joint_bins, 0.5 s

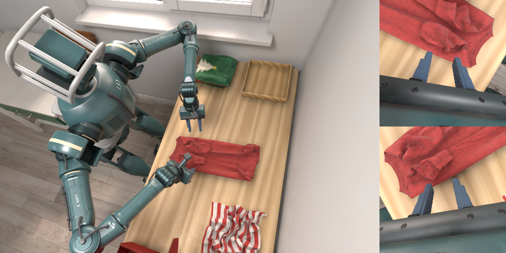R joints 94 53 -107 118 -90 50 -12, 419 -118 104, 13 43 -89, 97 -26 2, 37. L joints 84 48 -95 123 -101 57 4, 393 71 105, 14 -43 -89, -95 -30 -1, 39. Torso joints 355. Base. Camera 627 -311 1045, -25 37 -89, 94 29 -14

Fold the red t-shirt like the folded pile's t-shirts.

110 120 116 158 87 121 136 85 111 113 113 143 101 122 131 85 127 128 128 128
